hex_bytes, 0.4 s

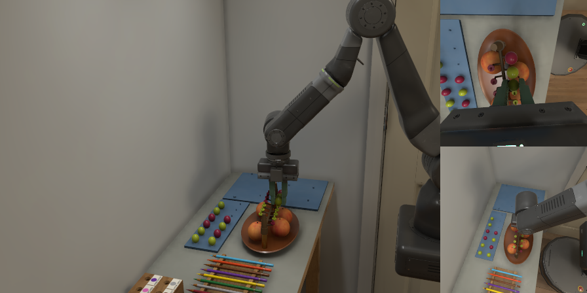R 140 609 1210, 0 100 0, 97 0 -26, 20. Camera 703, -2 34 94, 100 5 0

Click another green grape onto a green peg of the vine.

7F97EF7C3800800800ADC
